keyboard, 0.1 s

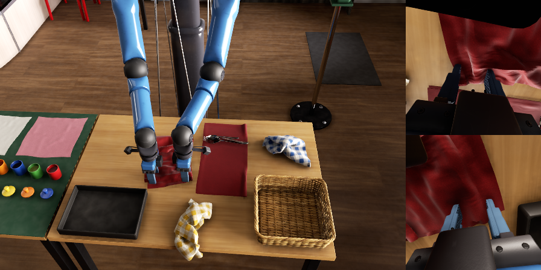R -238 1140 884, 0 100 0, -10 0 -100, 45. L -106 1140 890, 0 100 0, 10 0 99, 44. Base. Camera 1156, -2 72 70, 100 3 0

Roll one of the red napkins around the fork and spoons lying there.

R> f1 L> a1 f2
